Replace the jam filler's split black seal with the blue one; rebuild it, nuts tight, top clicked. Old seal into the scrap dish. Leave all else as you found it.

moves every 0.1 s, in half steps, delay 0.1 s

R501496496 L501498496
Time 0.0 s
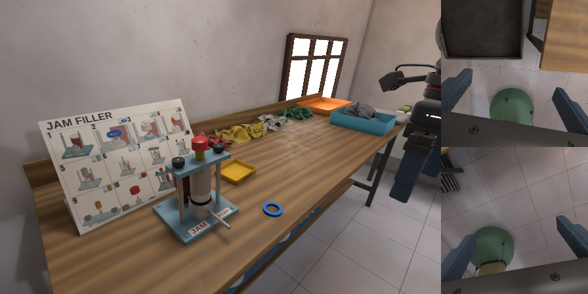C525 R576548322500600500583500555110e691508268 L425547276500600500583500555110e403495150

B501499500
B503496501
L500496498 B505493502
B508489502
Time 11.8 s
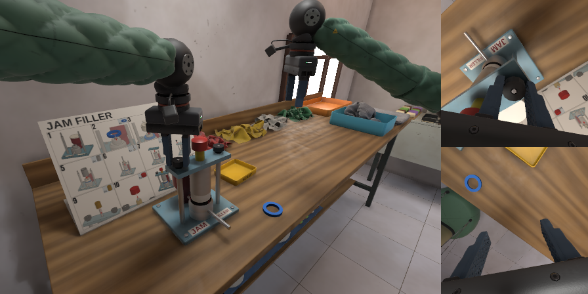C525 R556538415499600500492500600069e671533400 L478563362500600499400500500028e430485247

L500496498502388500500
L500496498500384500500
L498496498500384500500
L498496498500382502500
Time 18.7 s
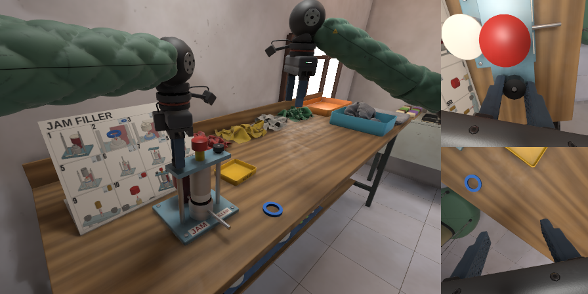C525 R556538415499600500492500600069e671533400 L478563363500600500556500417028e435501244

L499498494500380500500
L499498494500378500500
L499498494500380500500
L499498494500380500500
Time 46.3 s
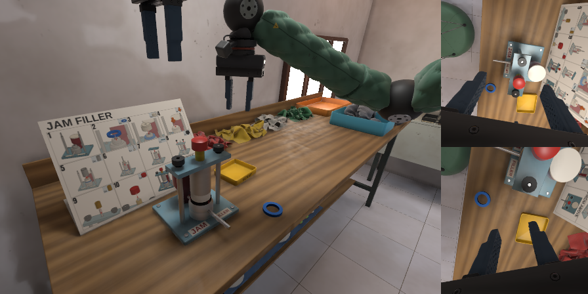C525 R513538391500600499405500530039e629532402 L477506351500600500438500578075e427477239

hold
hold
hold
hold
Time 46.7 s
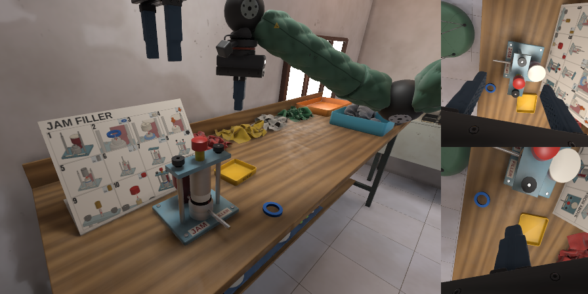C525 R513538391499600499405500530000e629532402 L477506351500600500438500578075e427477239

R500498498500482500500
R498498498500438500500
R498496498500400500500
R499496496500384500500
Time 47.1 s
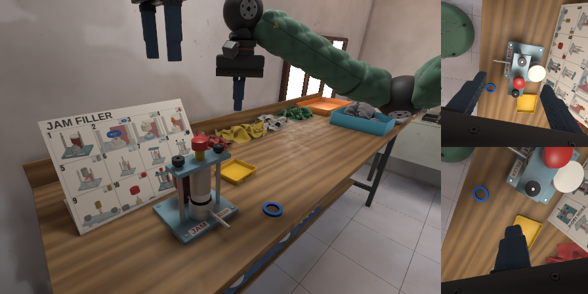C525 R512538391500600499400500492000e630526406 L477506351500600500438500578075e427477239

R499496496500380500500e497452532
R497496495500380500500
R497496495500378500500
R497496495500378502500
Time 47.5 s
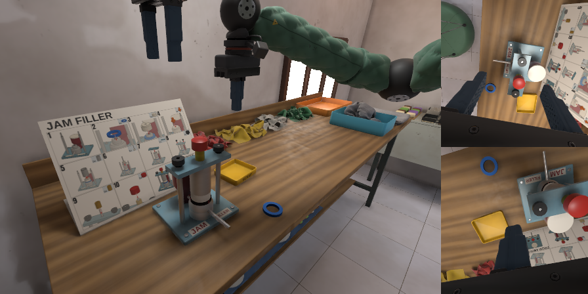C525 R511538390501600500442500419000e630516413 L477506352500600500438500578075e427477239

R499498494498382502500
R499496496500382500500e492466515
R497496495500380500500
R497496493500382500500
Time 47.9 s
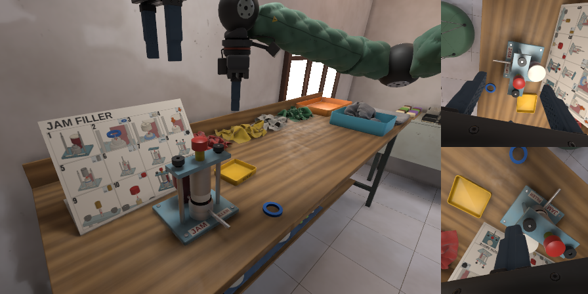C525 R510538389501600500523500403000e631508417 L477506352500600500438500578075e427477239

R497496495500380500500
R497496495498380500500
R497496495498380500500
R497496495500382500500
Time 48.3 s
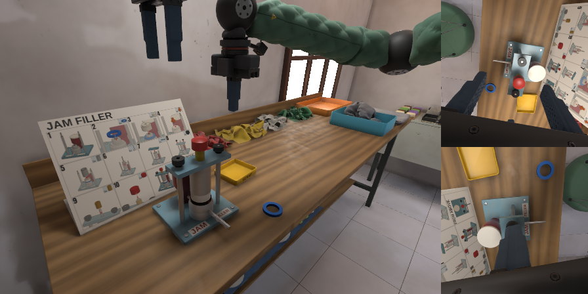C525 R509538389501600501588499453000e630499420 L477506352500600500438500578075e427477239

R497498495500380500500
R497496495500382500500e489480506
R497496495500380500500
R497496493498380500500
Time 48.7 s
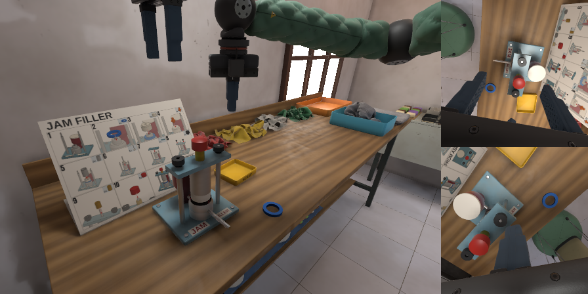C525 R508538388500600501594499535000e629494422 L477506352500600500438500578075e427477239

R497496495498378500500
R497496495500384500500
R497496495500400502539
R501496496500440500500
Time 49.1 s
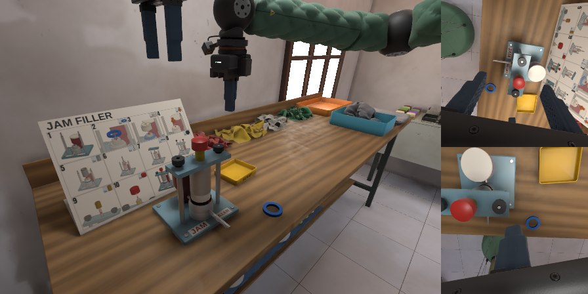C525 R507537388499600501539500592000e628488424 L477506352500600500438500578075e427477239

R503498496
hold
hold
hold
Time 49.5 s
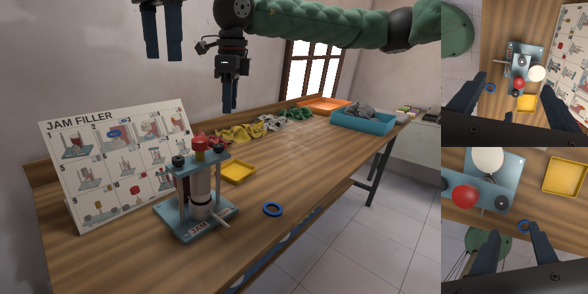C525 R507538387500600501530500595039e628487424 L477506352500600500438500578075e427477239

R502498498500514500500
R502498498500556500500
R502496498500596500500
R502496498500614502500
R502498500500614500500
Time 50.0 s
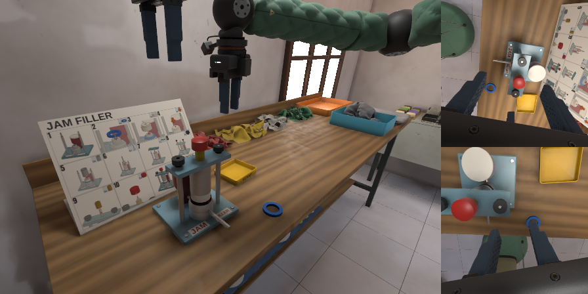C525 R507537387500600501569500573039e628491423 L477506352500600500438500578075e427477239

R502498500500618500500e488540484
R502498498500616500500
R502498498502618500500
R502498498502618500500
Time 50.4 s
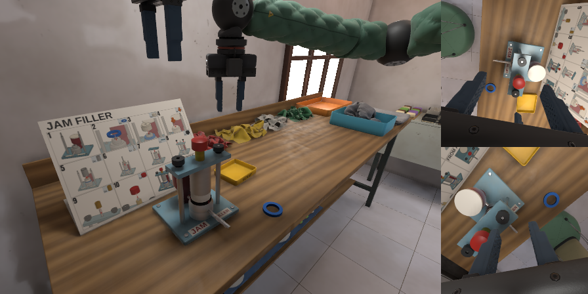C525 R507538387500600500600500498039e628498420 L477506352500600500438500578075e427477239

R502498498500618500500
R502496498500616500500
R502496498500616500500
R502498498502616500500e489542480
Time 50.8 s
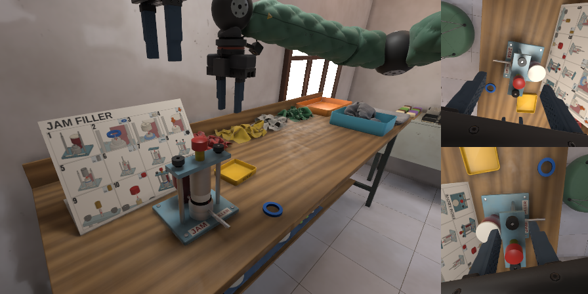C525 R507537387501600500564499424039e627504418 L477506352500600500438500578075e427477239

R502498498502616500500
R503498496500614500500
R502498498500616500500
R502498498500618500500e488548472
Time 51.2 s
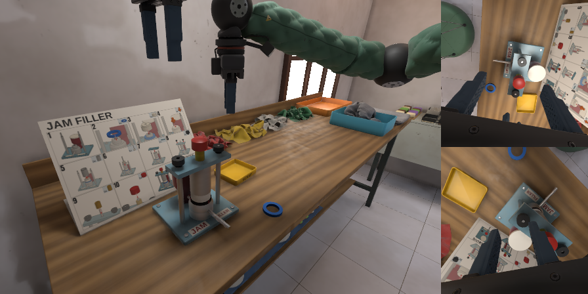C525 R507537387501600499487499401039e626513414 L477506352500600500438500578075e427477239

R502498498502618500500
R502498498500616500500
R502496498500618500500
R502498498500604500500
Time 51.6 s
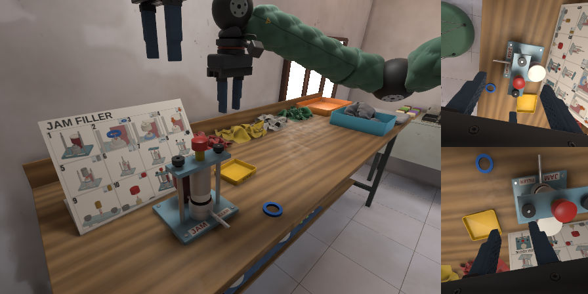C525 R507538387500600498417499444039e625522408 L477506351500600500438500578075e427477239

R502498498502560500500
R502496498502520500500
hold
hold
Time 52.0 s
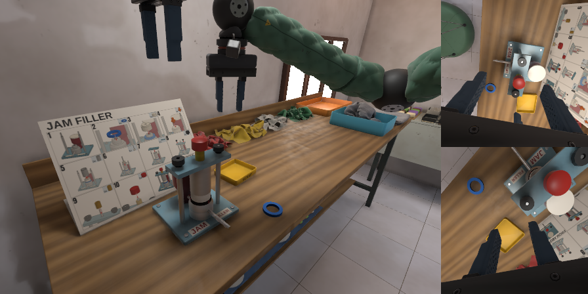C525 R507537387500600499402500478039e625525406 L477506351500600500438500578075e427477239

R502498500
R502498500500500500461
hold
hold
hold
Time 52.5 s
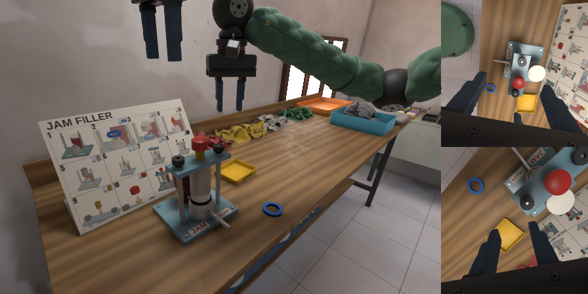C525 R507538387500600499402500478022e624525406 L477506351500600500438500578075e427477239

hold
hold
R502498498500498500500
R502498498500466500500e493492505
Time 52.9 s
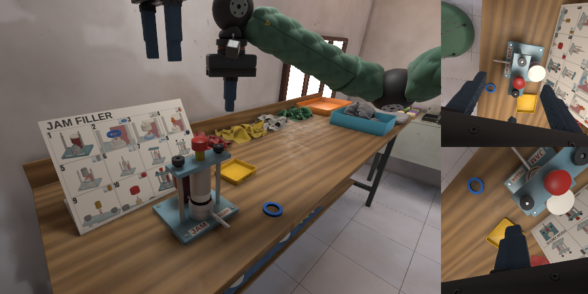C525 R507538387500600499403500477000e624525406 L477506351500600500438500578075e427477239

R500496498500422500500
R500496498500394500500
R500494498500384500500
R500496498500382500500
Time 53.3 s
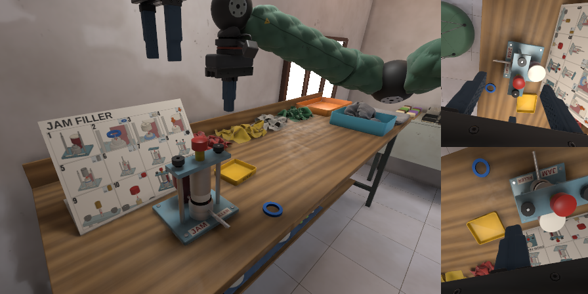C525 R506538387501600500437500422000e625517411 L477506352500600500438500578075e427477239

R500496498498382500500e495460519
R501496496498384500500
R500496498500382500500
R500496498500382502500
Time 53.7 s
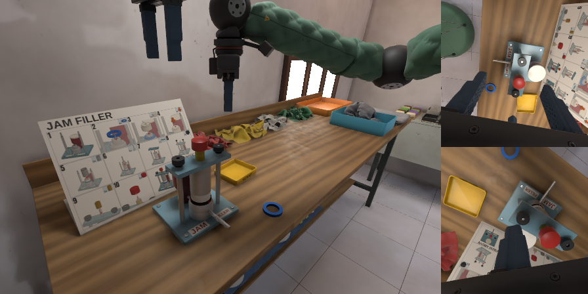C525 R506537387501600500515500401000e626508416 L477506352500600500438500578075e427477239

R498496498500382502500
R498496498500380500500
R500498498500380500500e489474508
R500498498500382500500
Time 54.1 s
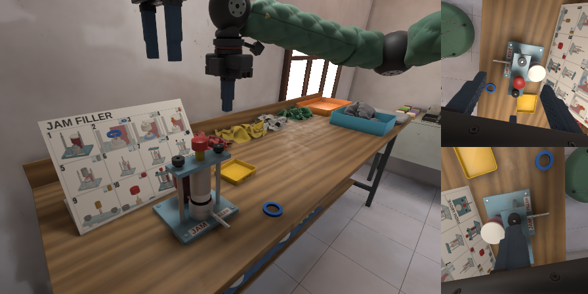C525 R505537386501600501584500446000e626500419 L477506352500600500438500578075e427477239

R501498496498384500500
R498494498500384500500
R498496498500380500500
R498496498500384500500
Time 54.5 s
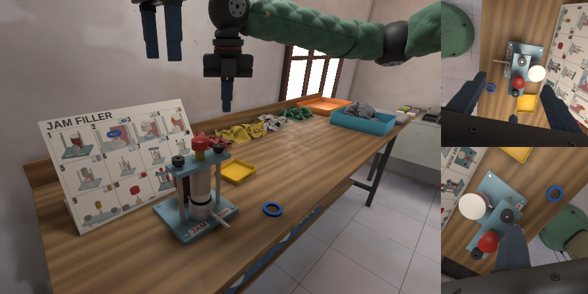C525 R505537386500600501596500526000e626494421 L477506352500600500438500578075e427477239

R499496496500384500500
R501496496500384500500
R501496496500382500500
R500494498500414500500
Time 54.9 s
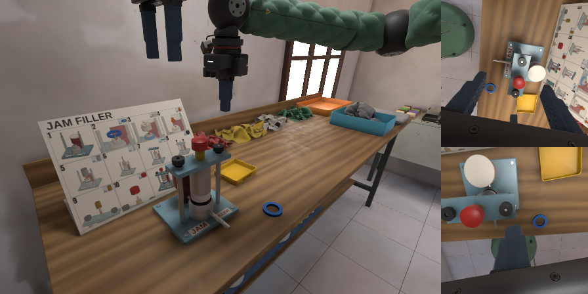C525 R504537386499600501545500589000e625487423 L477506352500600500438500578075e427477239

R500490498500462500500
hold
R502494498500500500500
hold
